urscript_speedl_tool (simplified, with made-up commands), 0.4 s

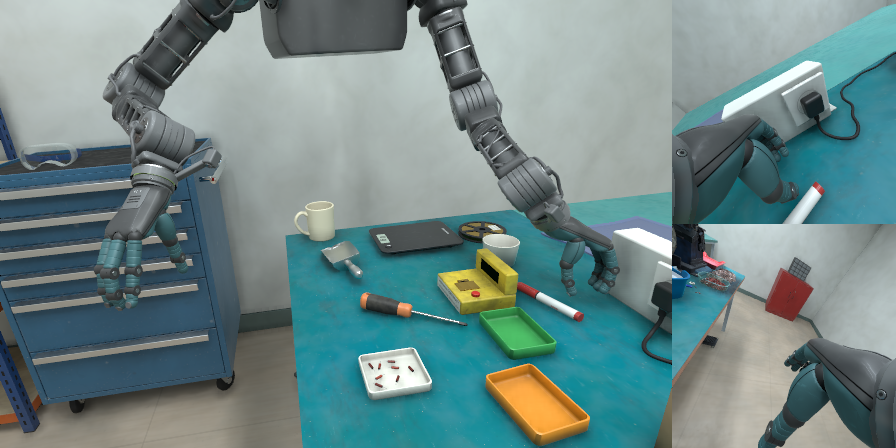R -277 268 516, 7 99 -11, -26 -9 -96, 96, tips 15 -12 123, 21 106 124, 4 106 125, -13 107 122. L 433 397 645, 3 99 -17, -100 2 -7, 40, tips 15 -19 124, 21 -74 125, 4 -75 125, -12 -75 122. Base. Camera 1196, -2 35 93, 100 6 0

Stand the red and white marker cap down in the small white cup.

right: speedl(in_tool([0.000, 0.000, 0.000, 0.00, 0.00, 0.00]), a=5)
right: rq_move(0)
right: set_thumb([0.000, 0.000, 0.000])
right: set_index([0.000, 0.000, 0.000])
right: set_middle([0.000, 0.000, 0.000])
right: set_ring([0.000, 0.000, 0.000])
left: speedl(in_tool([0.008, 0.064, -0.024, 0.02, 0.02, -0.64]), a=5)
left: rq_move(149)
left: set_thumb([0.000, 0.000, 0.000])
left: set_index([0.000, 0.000, 0.000])
left: set_middle([0.000, 0.000, 0.000])
left: set_ring([0.000, 0.000, 0.000])
set_base([0.000, 0.000, 0.000])
